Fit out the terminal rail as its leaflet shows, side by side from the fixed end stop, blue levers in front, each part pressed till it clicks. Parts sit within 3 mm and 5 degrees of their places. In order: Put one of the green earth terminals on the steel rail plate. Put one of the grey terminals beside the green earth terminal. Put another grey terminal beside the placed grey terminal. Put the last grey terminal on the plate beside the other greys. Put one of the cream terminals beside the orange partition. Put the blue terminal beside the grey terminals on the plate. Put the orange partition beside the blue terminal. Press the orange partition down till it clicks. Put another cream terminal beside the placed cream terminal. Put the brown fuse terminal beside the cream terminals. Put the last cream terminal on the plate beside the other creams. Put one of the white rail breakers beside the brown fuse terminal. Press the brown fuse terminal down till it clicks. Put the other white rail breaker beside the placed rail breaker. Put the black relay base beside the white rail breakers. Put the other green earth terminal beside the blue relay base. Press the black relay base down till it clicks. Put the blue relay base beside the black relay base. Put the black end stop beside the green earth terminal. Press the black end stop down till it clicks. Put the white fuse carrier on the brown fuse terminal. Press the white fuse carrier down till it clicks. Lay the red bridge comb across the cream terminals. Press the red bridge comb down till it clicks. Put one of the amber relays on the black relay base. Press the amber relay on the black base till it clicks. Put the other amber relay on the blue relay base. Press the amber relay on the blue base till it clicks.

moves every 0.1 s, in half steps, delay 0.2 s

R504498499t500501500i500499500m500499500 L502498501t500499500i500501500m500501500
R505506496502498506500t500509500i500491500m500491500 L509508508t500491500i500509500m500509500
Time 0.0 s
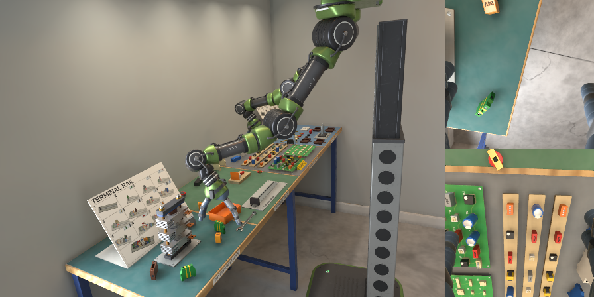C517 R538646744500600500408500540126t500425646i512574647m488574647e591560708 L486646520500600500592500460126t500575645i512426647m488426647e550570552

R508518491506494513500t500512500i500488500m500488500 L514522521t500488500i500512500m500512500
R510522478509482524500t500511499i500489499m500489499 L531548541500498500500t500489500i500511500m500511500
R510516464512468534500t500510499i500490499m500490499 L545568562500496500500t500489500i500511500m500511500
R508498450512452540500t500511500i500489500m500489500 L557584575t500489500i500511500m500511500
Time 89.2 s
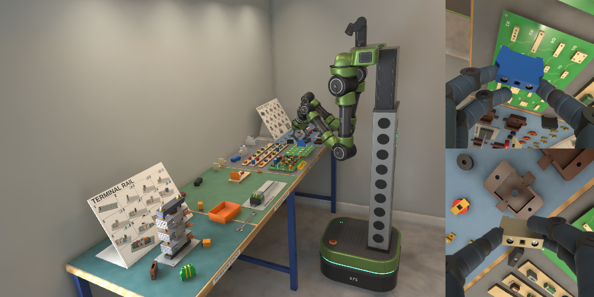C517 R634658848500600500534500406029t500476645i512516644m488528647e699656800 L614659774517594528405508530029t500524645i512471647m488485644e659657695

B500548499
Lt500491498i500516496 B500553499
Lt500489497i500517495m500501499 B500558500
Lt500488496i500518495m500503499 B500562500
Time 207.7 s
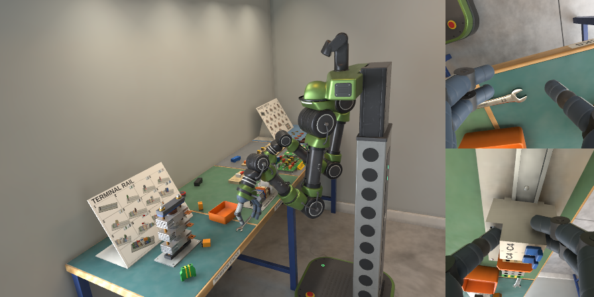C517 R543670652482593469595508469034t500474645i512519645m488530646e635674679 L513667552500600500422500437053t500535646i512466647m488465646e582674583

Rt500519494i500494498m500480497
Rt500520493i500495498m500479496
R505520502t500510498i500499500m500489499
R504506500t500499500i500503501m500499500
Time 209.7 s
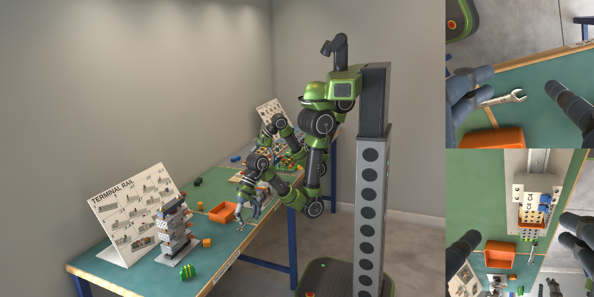C517 R536646656480594471591506458081t500450645i512549646m488549647e610667675 L512667552500600500422500437053t500535646i512466647m488465646e582674583

R411516607499554492500
R415520612499554492500
R421524616501552491500
R428524622501552493500
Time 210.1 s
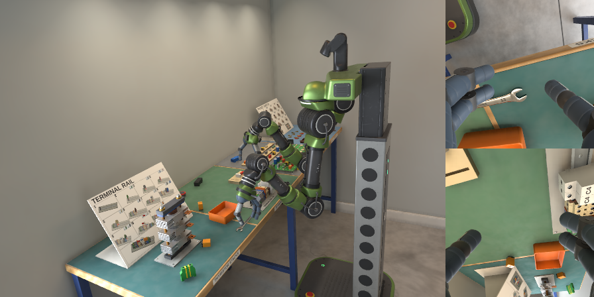C517 R517647675477594476571500430082t500450645i512549646m488549647e597660680 L512667552500600500422500437053t500535646i512466647m488465646e582674583

R434526626501550493500
R440528630503550492500
R445530632503548492500
R451530636506548493500
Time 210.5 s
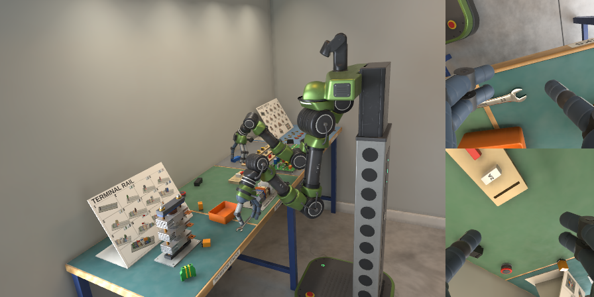C517 R506651692476595482551497414082t500450645i512549646m488549647e592656685 L512667552500600500422500437053t500535646i512466647m488465646e582674583

R456530638506546493500
R462530642506546493500
R468532644508544492500
R470532645508542492500
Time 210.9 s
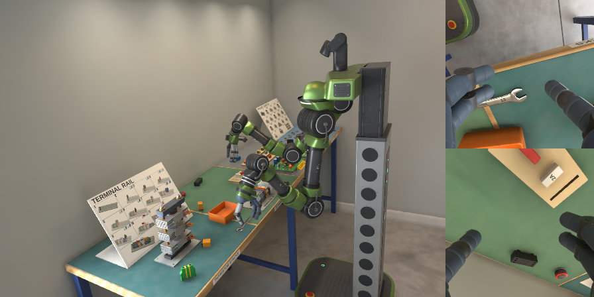C517 R495657718477597492522497402082t500450645i512549646m488549647e583648694 L512667552500600500422500437053t500535646i512466647m488465646e582674583

R472530640508538492500
R473526631508534494500
R473520607507526495500
R472512577504516498500
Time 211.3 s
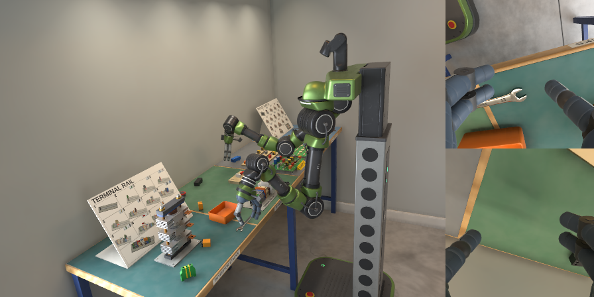C517 R490662742481598500498500400082t500450645i512549646m488549647e576638704 L512667552500600500422500437053t500535646i512466647m488465646e582674583

R476504547502508499500
R486500523
hold
hold
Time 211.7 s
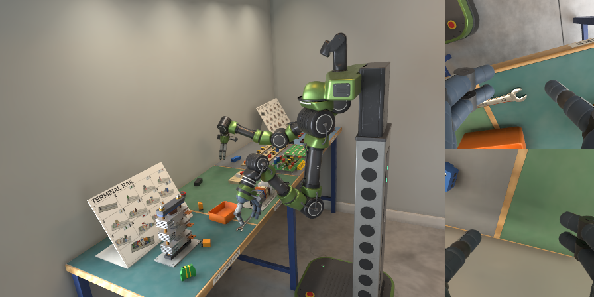C517 R485665755483599504488502401082t500450645i512549646m488549647e572629708 L512667552500600500422500437053t500535646i512466647m488465646e582674583

hold
hold
B500506500
B500517500
B500530500
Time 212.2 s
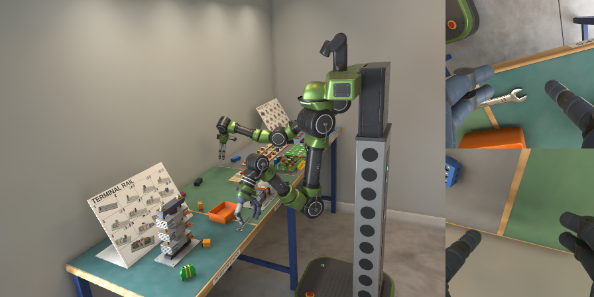C517 R484665756483598504488502401082t500450645i512549646m488549647e571629708 L512667552500600500422500437053t500535646i512466647m488465646e582674583

B500541500
B500551501
B500558501
B500563501
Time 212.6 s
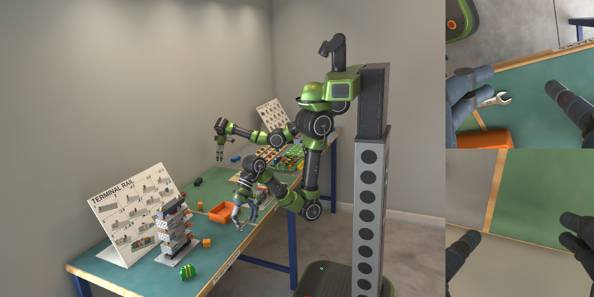C517 R480665747483598504488502401082t500450645i512549646m488549647e566629699 L508667544500600499422499437053t500535646i512466647m488465646e577674574

B500565500
B500565500
B500562500
B500558501
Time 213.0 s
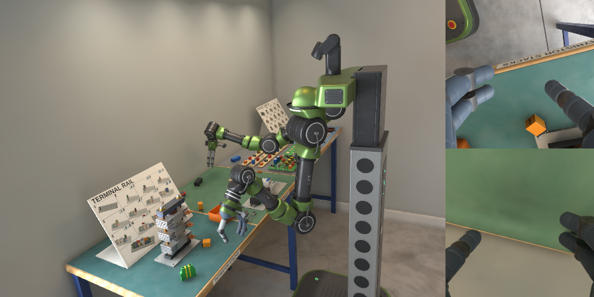C517 R464665721483598504488502401082t500450645i512549646m488549647e550629671 L493667518500600500422500437053t500535646i512466647m488465646e561674546

B500551501
B500541500
B500530500
B500518500
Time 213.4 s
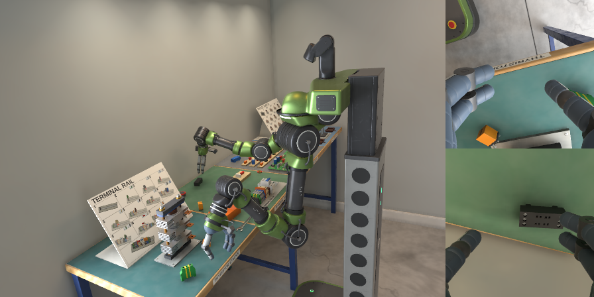C517 R452665700483599504488502401082t500450645i512549646m488549647e539629653 L481668497500600500422500437053t500535646i512466647m488465646e550674527

hold
hold
hold
hold
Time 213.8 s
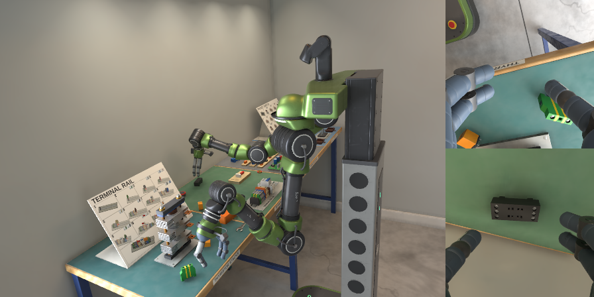C517 R449665695483598504488502401082t500450645i512549646m488549647e537629648 L478668492500600500422500437053t500535646i512466647m488465646e548674523

hold
hold
hold
hold
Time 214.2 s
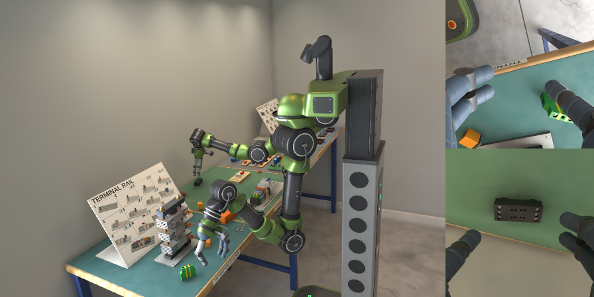C517 R449665695483598504488502401082t500450645i512549646m488549647e537629649 L478667492500600500422500437053t500535646i512466647m488465646e548674523

hold
R502522506
R503546507500502500500
R504568509
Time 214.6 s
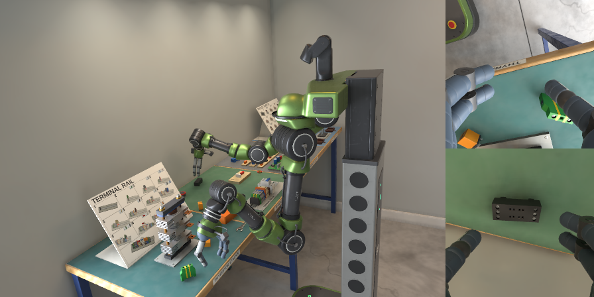C517 R449665695483598504488502401082t500450645i512549646m488549647e537629649 L478667492500600500422500437053t500535646i512466647m488465646e548674523

R503574507500502500500t500502500i500497500m500497500
R502568506t500506500i500495500m500496500
R503556501t500504500i500496500m500497500
R503536501t500505500i500495500m500495500
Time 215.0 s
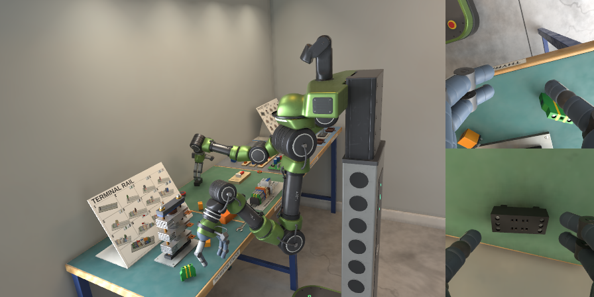C517 R449675697484599504487502401080t500451645i512548646m488548647e538631649 L478667492500600500422500437053t500535646i512466647m488465646e548674523

R504520498t500505500i500495500m500495500
R503508501t500505500i500495500m500495500
R503502503t500504500
R504500505t500514498i500490499m500489499
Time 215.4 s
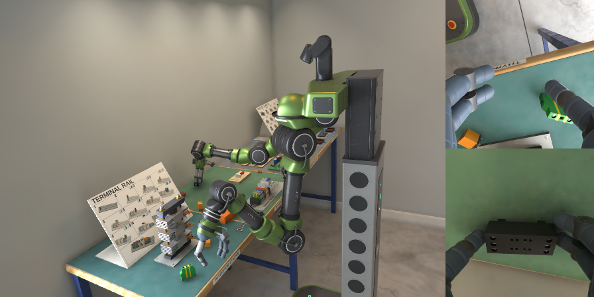C517 R449682697483599504487502401069t500457645i512542646m488543647e538631649 L478667492500600500422500437053t500535646i512466647m488465646e548674523

R504498505t500523496i500484498m500481498
R504492505t500520496
R503484501t500516497i500492499m500481498
R503474501t500508500i500501501m500483499
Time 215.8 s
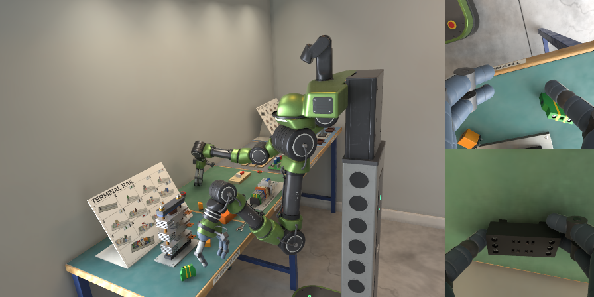C517 R449682698483599504487502401058t500463645i512530645m488545647e538631649 L478667492500600500422500437053t500535646i512466647m488465646e548674523

R502466499t500505500i500506501m500486499
R502472499t500503500i500507501m500488499
Rt500503500i500506501m500489500
Rt500502500i500505501m500491500
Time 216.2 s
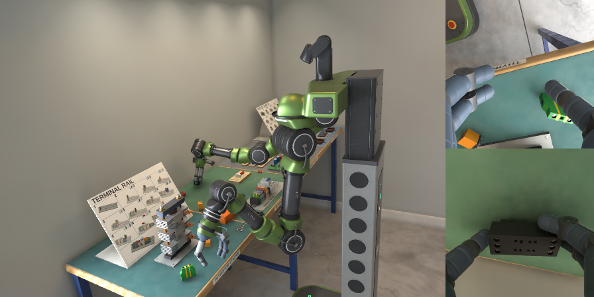C517 R449678698483599504487502401058t500462645i512529646m488546647e538631649 L478667492500600500422500437053t500535646i512466647m488465646e548674523

hold
Rt500502500i500503500m500493500
hold
R503486501t500502500i500502500 L489496500503500501500
R503466501t500503500i500501500 L468492502508500503500
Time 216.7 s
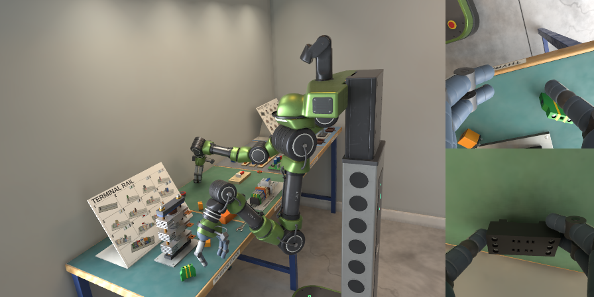C517 R449677698483599504487502401063t500460646i512536646m488544647e538631649 L478667492500600500422500437053t500535646i512466647m488465646e548674523

R503448501t500507499i500498500m500489499 L438488502514500507500
R502442499t500512498i500494499m500486498 L408484504522502510500
R504452498t500516498i500490499m500482498 L402488504522502512500
R502468499t500514498i500493499m500485498 L417502504519502509500
